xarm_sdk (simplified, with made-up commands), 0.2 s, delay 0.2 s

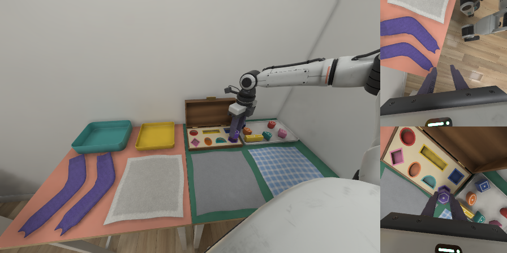R 430 -476 850, 0 -1 -100, 8 -100 1, 37. L 400 300 934, 0 0 -100, -100 0 0, 44. Base. Head -31 39. Camera 143 -44 1273, 66 -40 -64, -51 -86 0
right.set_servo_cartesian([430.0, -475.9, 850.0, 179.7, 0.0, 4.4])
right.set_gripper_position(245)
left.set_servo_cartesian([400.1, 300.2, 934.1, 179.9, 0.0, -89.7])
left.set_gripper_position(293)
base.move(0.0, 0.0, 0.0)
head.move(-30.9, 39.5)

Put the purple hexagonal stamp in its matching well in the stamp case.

right.set_servo_cartesian([430.3, -475.5, 839.5, 179.9, -0.2, 4.7])
right.set_gripper_position(181)
left.set_servo_cartesian([400.1, 300.1, 934.2, 179.9, 0.0, -89.7])
base.move(0.0, -0.1, 0.0)
